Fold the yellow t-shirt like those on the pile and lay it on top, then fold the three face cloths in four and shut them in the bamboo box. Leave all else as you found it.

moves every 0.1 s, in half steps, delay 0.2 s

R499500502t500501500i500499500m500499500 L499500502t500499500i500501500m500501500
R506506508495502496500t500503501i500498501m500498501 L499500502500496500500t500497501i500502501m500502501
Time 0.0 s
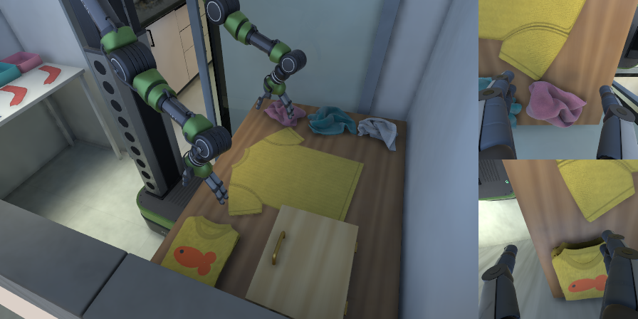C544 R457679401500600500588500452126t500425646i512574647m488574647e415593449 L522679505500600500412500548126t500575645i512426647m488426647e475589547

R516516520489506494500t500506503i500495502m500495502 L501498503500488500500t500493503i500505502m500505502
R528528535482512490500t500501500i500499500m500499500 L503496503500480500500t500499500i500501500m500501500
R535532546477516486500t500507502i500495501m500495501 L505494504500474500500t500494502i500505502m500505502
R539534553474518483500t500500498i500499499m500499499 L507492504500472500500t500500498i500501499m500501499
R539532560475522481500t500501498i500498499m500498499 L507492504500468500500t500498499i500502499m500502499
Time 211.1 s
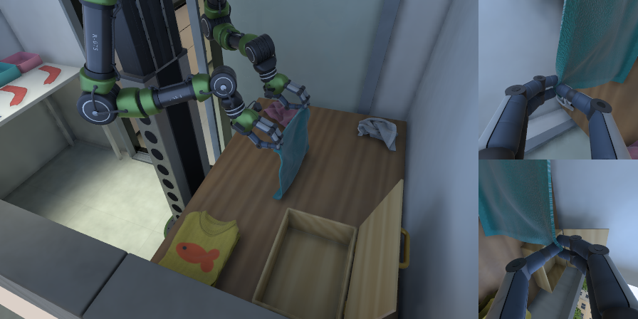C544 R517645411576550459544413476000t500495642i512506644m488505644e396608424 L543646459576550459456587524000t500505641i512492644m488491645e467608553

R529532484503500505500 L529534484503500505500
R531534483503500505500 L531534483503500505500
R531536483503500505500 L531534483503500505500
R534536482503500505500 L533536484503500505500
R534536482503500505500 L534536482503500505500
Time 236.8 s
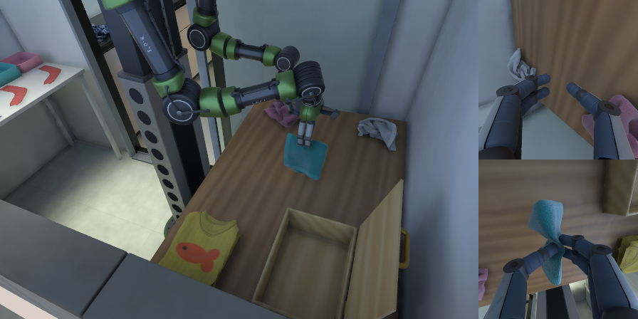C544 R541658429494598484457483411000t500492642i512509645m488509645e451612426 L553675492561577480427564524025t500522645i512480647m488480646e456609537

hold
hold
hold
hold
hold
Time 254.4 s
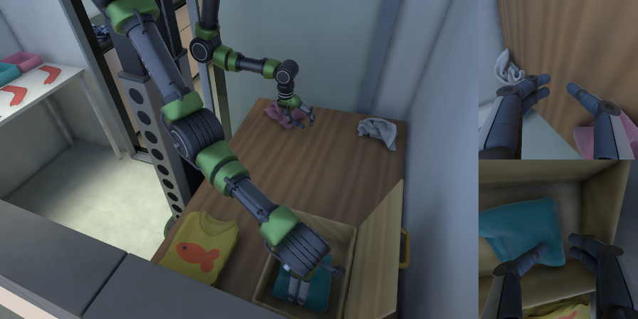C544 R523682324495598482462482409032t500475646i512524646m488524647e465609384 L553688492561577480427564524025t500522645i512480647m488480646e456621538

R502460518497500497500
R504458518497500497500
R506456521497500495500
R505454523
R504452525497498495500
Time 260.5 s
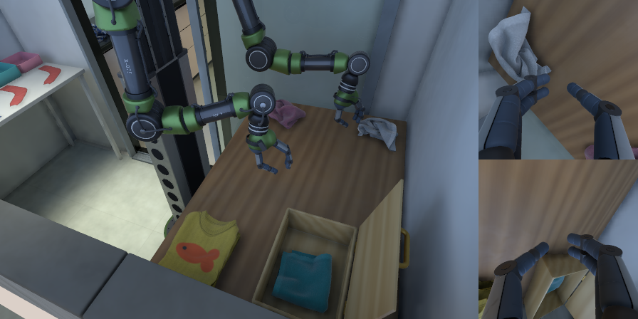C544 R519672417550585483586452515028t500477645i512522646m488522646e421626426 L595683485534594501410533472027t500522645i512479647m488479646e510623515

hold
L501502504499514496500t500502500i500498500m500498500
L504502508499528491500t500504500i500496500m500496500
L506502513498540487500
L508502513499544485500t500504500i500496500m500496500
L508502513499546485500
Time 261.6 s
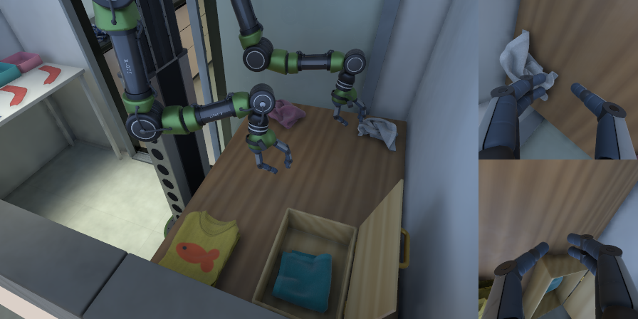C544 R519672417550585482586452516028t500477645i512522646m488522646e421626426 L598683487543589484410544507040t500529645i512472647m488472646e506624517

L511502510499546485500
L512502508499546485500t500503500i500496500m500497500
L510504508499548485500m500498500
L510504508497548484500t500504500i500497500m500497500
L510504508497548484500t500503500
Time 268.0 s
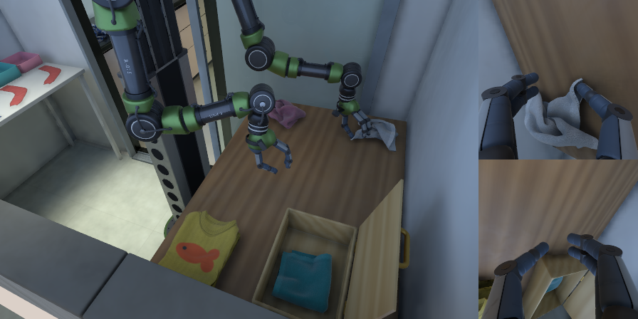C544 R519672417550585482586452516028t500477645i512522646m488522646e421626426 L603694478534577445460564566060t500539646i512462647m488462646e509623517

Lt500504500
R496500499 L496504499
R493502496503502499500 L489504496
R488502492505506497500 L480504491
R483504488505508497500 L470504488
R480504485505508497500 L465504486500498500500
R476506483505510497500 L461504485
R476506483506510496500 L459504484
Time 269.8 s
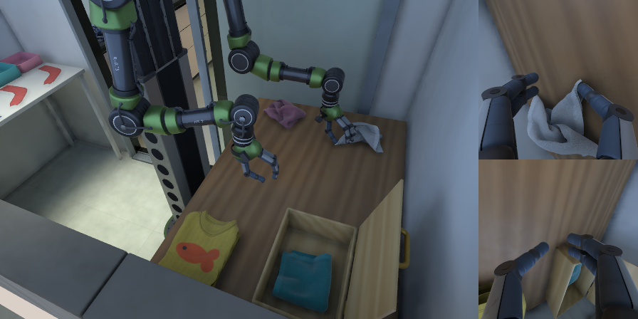C544 R507674408552583482584446494028t500477645i512522646m488522646e408624430 L583694470535577446459564565060t500539645i512462647m488462646e491626520

R472506478506512494500 L440504478
R471506480506512496500 L441504476t500503501
R474506478506512496500 L440504478500498500500
R475506481508512496500 L441504476
R476506483508510496500 L439504475500498500500
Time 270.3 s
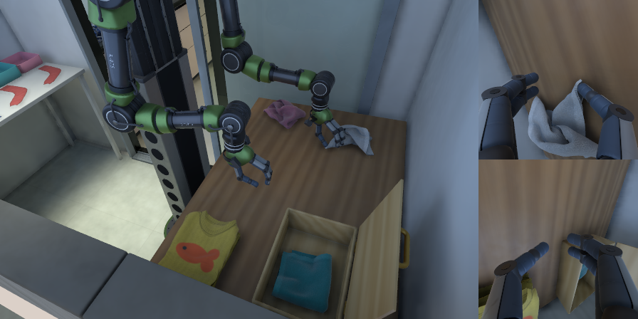C544 R502674403554582482581444484028t500477645i512522646m488522646e403622435 L572694465535577447458563565060t500539646i512462647m488462646e484627523

R478506484505510497500 L439504475t500503500
R480506485505510497500 L439504475499498502500
R483504488 L439504475
R488504492 L439504475
R493502496501502498500 L439504475500498500500
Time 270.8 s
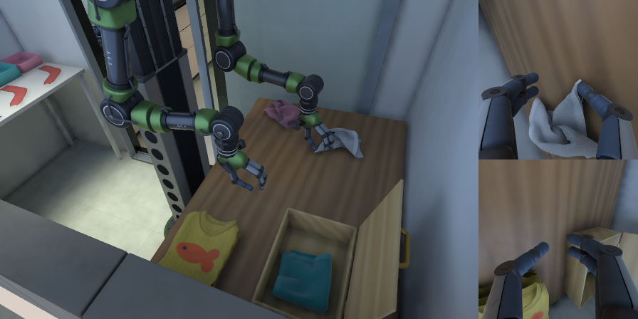C544 R498675400554582482578443476028t500477645i512522646m488522646e401621439 L561694461535578448457563564060t500539646i512462647m488462646e478626527

L441504476
L441504476
R500502500 L443504476499498502500
L443504476
L443504476
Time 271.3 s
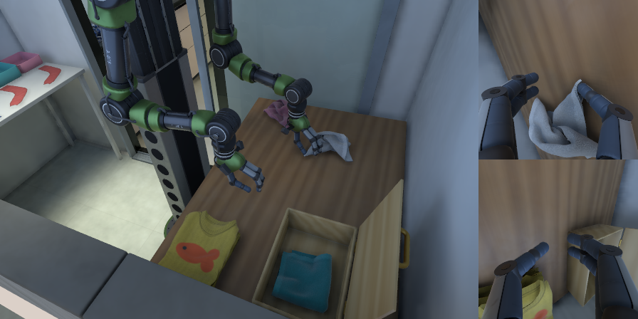C544 R497675399555582482578442474028t500477645i512522646m488522646e401621440 L550694456536578449456563564060t500539646i512462647m488462646e475626532

L444504477
L444504477500498500500
L446504478
L448504478
L450504479t500502499
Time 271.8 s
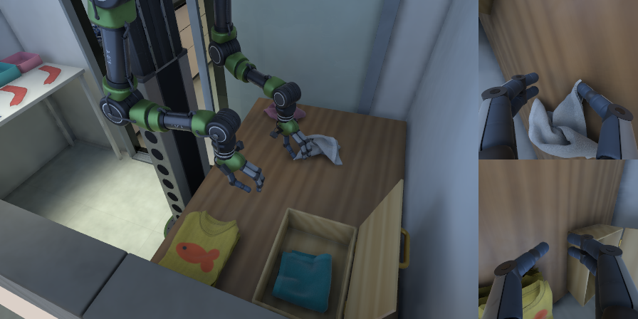C544 R497675399555582481578442474028t500477645i512522646m488522646e401621440 L539694452536578449455562564060t500539646i512462647m488462646e474625536

L452504480
L454504480499498502500
L456504481
L460504482
L461504485t500502501
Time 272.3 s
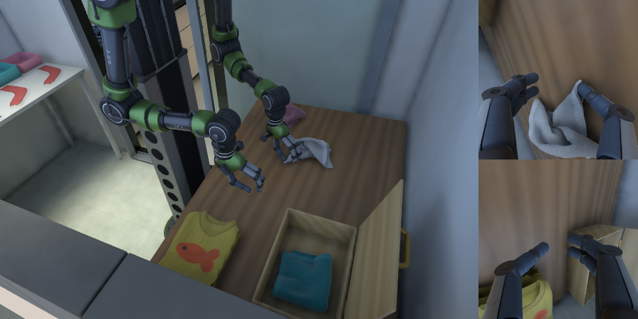C544 R497675399555582481578442474028t500477645i512522646m488522646e401621440 L530694448537578450454562564060t500539645i512462647m488462646e476625538

L463504485
L465504486
L470504488
hold
hold
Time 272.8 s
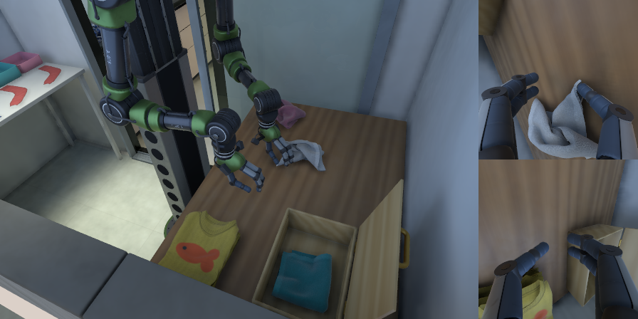C544 R497675399555582481578442474028t500477645i512522646m488522646e401621440 L523694445537579450454562563060t500539645i512462647m488462646e477625539

L496504499500498500500
hold
Lt500504501
hold
hold
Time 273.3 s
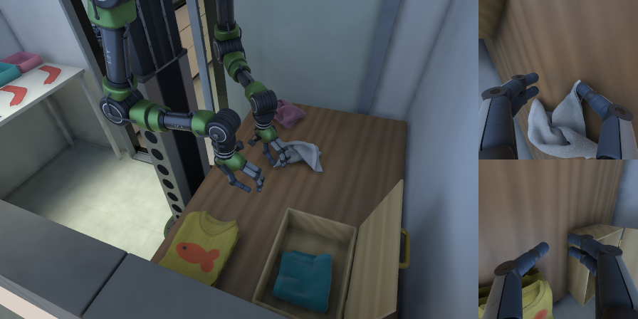C544 R497675399555582481578442474028t500477645i512522646m488522646e401621440 L521694444537579451453562563059t500538645i512462647m488462646e477625539

L500500500
R499502502 L498498499
R499502504 L495496503
R500502506 L492494504t500504500
R500504506 L489494509
R499504508 L486494510
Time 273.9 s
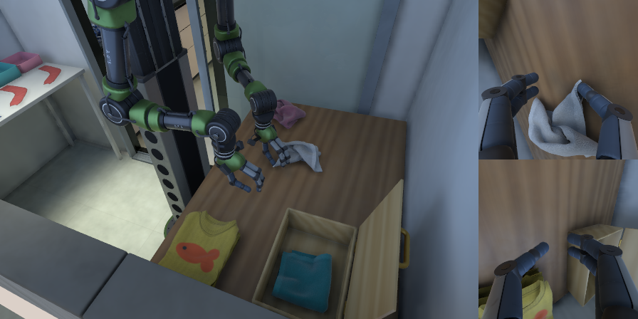C544 R497675399555582481578442474028t500477645i512522646m488522646e401621440 L521694444537579451453562563061t500540646i512462647m488462646e477625540

R501504509 L485494512t500499499
R501504511 L485492512t500497499i500501499m500501500
R502504511 L489484513t500500499
R500506513 L492476516t500496500i500505500m500504500
R502506513 L496466518i500502500m500502500
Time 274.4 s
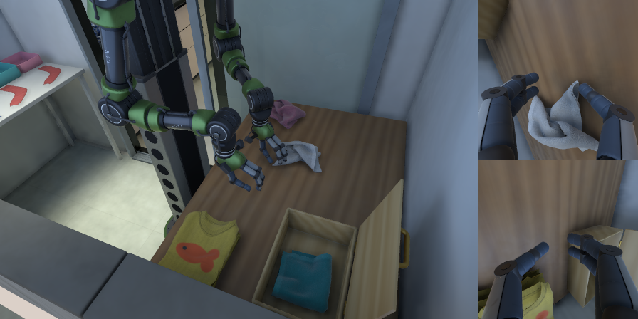C544 R497676401555582481577442474028t500477645i512522646m488522646e400620439 L518692446537579450453562563061t500541645i512463647m488462646e477624542

R502506513 L497458520t500495500i500503500m500503500
R502506513 L501452523t500489498i500508499m500508499
R501506515 L504452527t500499500i500501500m500501500
R501506515500502500500 L506458525t500496500i500504500m500504500
R501506517 L507468528t500500501i500500501m500500501
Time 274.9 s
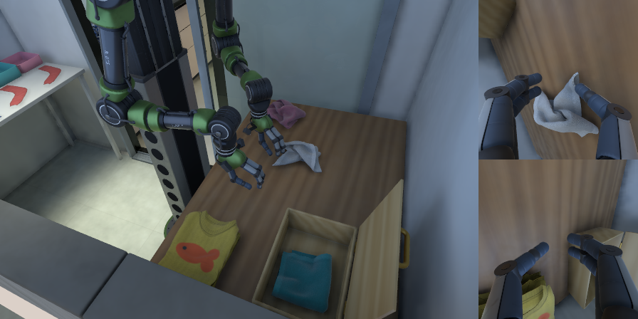C544 R497677404555582481577442474028t500477645i512522646m488522646e399620437 L518684450537579450453562563046t500532644i512469646m488468646e475623547

R502506518500504500500 L512482527502504501500t500500501i500499500
R504506520500504500500 L514492528504506499500t500500501i500500501
R504506520500504500500 L518498529506508500500t500499500m500501500
R505508523502504501500 L521500532508510501500t500499500i500501500
R505508523502506501500 L525502534508510501500t500496499i500503499m500504499
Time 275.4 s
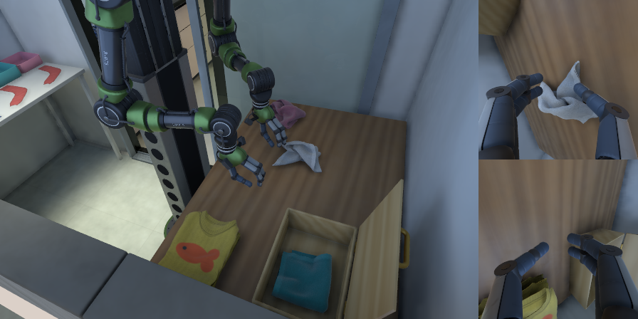C544 R498677407554582480577442473028t500477645i512522646m488522646e398620435 L520679456535579451455561565047t500533646i512469647m488468647e471622550

R506508525 L526502534508510501500t500497500m500503500
R506510527500504500500 L528502537508510501500t500496499i500503499m500503499
R506510527500504500500 L530502537508508501500t500499500i500502500m500502500
R507510530500504500500 L533504541508508501500t500497500i500502500m500502500
R509510530500504500500 L537504542508508501500t500499501
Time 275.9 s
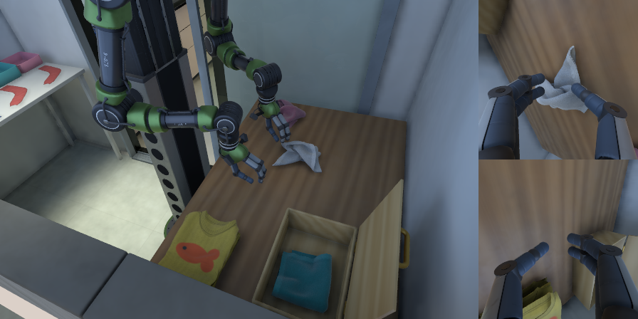C544 R499679412553582479576443470028t500477645i512522646m488522646e397620432 L525679462532582453459557571039t500529645i512472646m488472646e467622549

R508510532500504500500 L540504545509510499500t500497500i500502500m500502500
R509512535500504500500 L542504546511510499500t500499500
R509512537500506500500 L543504548511510499500t500497499m500502500
R511512537 L547504550510508501500t500499500i500502500
R511512537500504500500 L549506550508508501500t500497500m500502500
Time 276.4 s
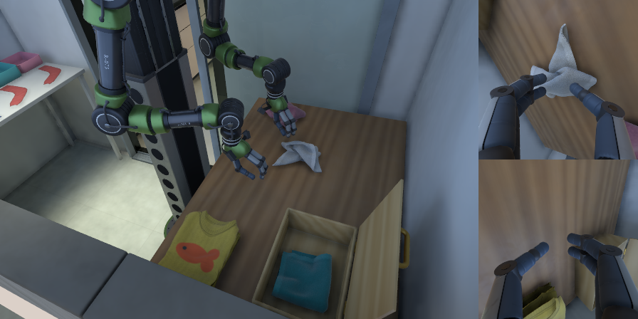C544 R500680418553582477575443468028t500477645i512522646m488522646e398621427 L532680471528585456464552577034t500526645i512474646m488474646e464622545

R512512540500504500500 L552506551508510501500t500499500m500502500
R511514542500504500500 L554508554508510501500t500498500i500501500
R511514542500504500500t500499500i500501500m500501500 L554508552508510501500t500494498i500505499m500505499
R511514544500504500500 L540506539506506500500t500499500i500500501m500501500
R512514544503504499500 L524504523t500502501i500500501
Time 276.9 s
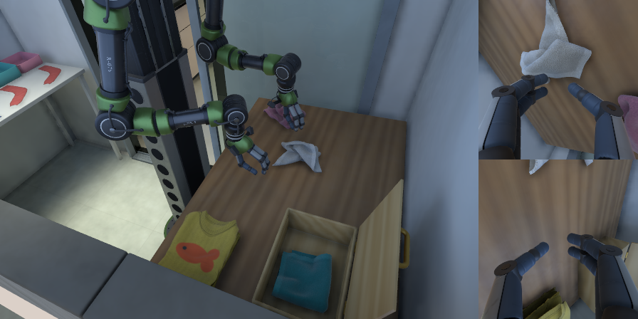C544 R503682426552582475574442466028t500477645i512522646m488522646e402622423 L542681481525587458468548582028t500523645i512477646m488477646e462623538

R512516546502504501500 Lm500498501
R512516546502504501500
R514514547500506500500
R513516549
R512516551500504500500
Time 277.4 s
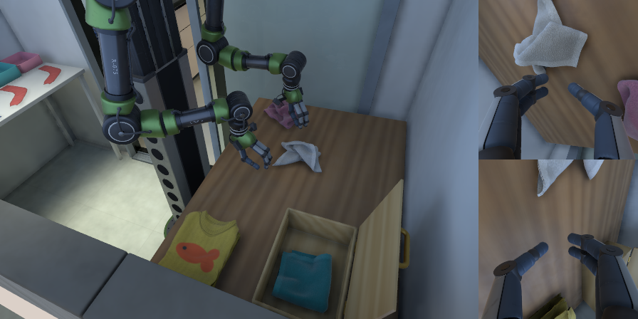C544 R505685434551582474573443463030t500476645i512523646m488523646e407623420 L545681484524588459469547583030t500524646i512477647m488477647e463623536

R513516549500504500500
R509512537
hold
hold
hold
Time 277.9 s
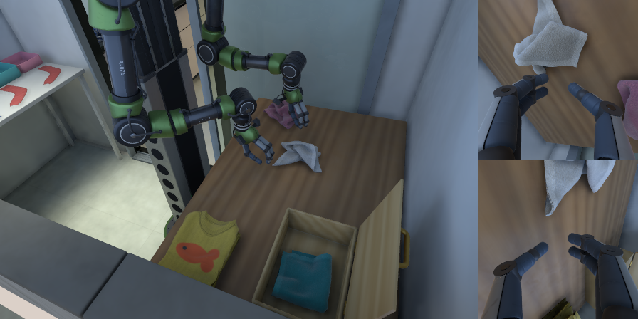C544 R507687442550582472572442461030t500476645i512523646m488523646e412624419 L545681484524588460469547583030t500524646i512477647m488477647e463623536

hold
R510506508504504506500 L492508497506502502500
R519512513508506509500 L487516494509502505500t500499500i500501500m500501500
R528516518510510514500 L482522490512504508500
R531518521511510516500 L483524488513504511500t500498500
R531518521511510516500 L483524488513506511500t500499500
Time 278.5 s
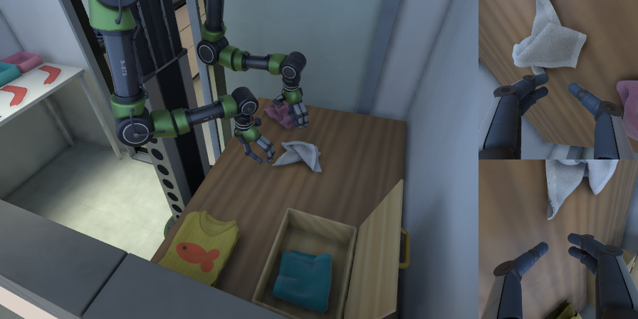C544 R509688444548584473573445459030t500476645i512523646m488523646e416625421 L544682483523589462469544584030t500524646i512477647m488477647e464624536

R530516518511510516500t500501500 L483526488515506511500i500501500
R528516516511510516500i500499500m500499500 L485526489515506511500
R527516515513512517500 L484526490515504511500
R523516512513512519500 L488526492513504511500
R521516511513512519500 L490524492513504511500i500501500m500501500
